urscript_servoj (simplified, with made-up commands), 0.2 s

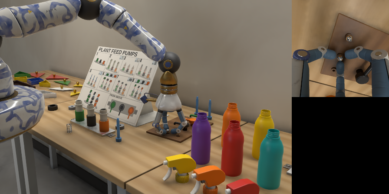R joints 6 70 -36 75 47 51 -51, 557 -253 11, 0 1 -100, 100 -7 0, 21, tips 0 -19 132, 16 9 133, -16 9 133. Torso joints 584. Base. Camera -231 -952 435, 67 69 -27, 71 -70 -1
servoj([0.1083, 1.2228, -0.6342, 1.3087, 0.8262, 0.8828, -0.8930])
rq_move(217)
set_thumb([0.000, -0.019, 0.132])
set_index([0.016, 0.009, 0.133])
set_middle([-0.016, 0.009, 0.133])
set_torso([0.584])
set_base([0.000, 0.000, 0.0000])

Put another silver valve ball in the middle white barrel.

servoj([0.1084, 1.2221, -0.6335, 1.3107, 0.8267, 0.8804, -0.8944])
rq_move(219)
set_thumb([0.000, -0.017, 0.132])
set_index([0.015, 0.009, 0.133])
set_middle([-0.015, 0.009, 0.133])
set_base([0.000, 0.000, -0.0001])
